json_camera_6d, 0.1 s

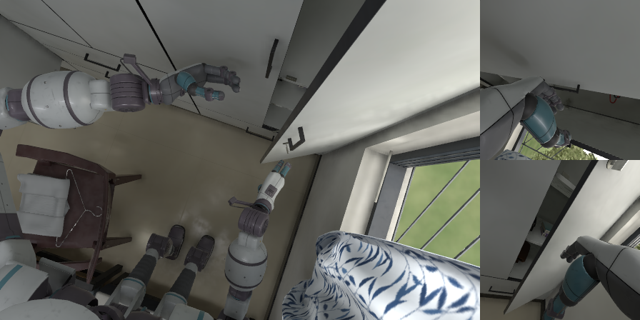R 127 72 1227, 14 -13 98, 59 -79 -19, 119, tips 21 -14 152, 30 130 154, 6 130 154. L -32 -176 755, 86 33 -38, -51 58 -64, 49, tips 22 -18 153, 30 -87 155, 6 -88 155. Camera 2051, -1 -9 -100
{"right": {"position": [0.127, 0.072, 1.227], "rotation": [-0.796, -0.605, 0.027, 0.590, -0.785, -0.189], "gripper": 0.119, "thumb": [0.021, -0.014, 0.152], "index": [0.030, 0.130, 0.154], "middle": [0.006, 0.130, 0.154]}, "left": {"position": [-0.032, -0.176, 0.755], "rotation": [-0.008, -0.744, -0.668, -0.507, 0.579, -0.639], "gripper": 0.049, "thumb": [0.022, -0.018, 0.153], "index": [0.030, -0.087, 0.155], "middle": [0.006, -0.088, 0.155]}}

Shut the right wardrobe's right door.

{"right": {"position": [0.137, 0.039, 1.240], "rotation": [-0.735, -0.677, -0.033, 0.665, -0.711, -0.229], "gripper": 0.119, "thumb": [0.021, -0.014, 0.152], "index": [0.030, 0.130, 0.154], "middle": [0.006, 0.130, 0.155]}, "left": {"position": [-0.031, -0.179, 0.766], "rotation": [-0.065, -0.866, -0.496, -0.580, 0.438, -0.687], "gripper": 0.037, "thumb": [0.022, -0.029, 0.153], "index": [0.030, -0.085, 0.155], "middle": [0.006, -0.085, 0.155]}}
